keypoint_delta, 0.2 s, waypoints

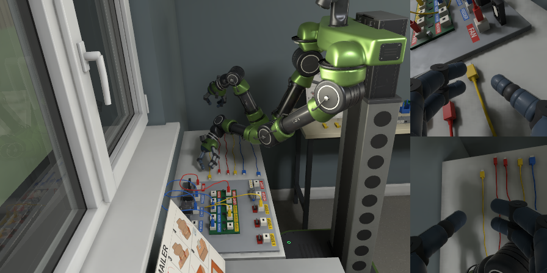R 0 613 1649, -15 82 56, 98 17 2, 26, tips 0 -22 145, 12 21 146, -12 21 147. L -55 835 1402, -12 49 -86, -86 37 34, 27, tips 0 23 145, 12 -21 146, -12 -21 146. Base. Camera 877, -3 44 90, 100 8 0

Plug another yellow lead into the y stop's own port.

R500499501505503499496502498i500501500m500499500 L499502499496503502504500499t500500500i500500500m500500500 B500499500
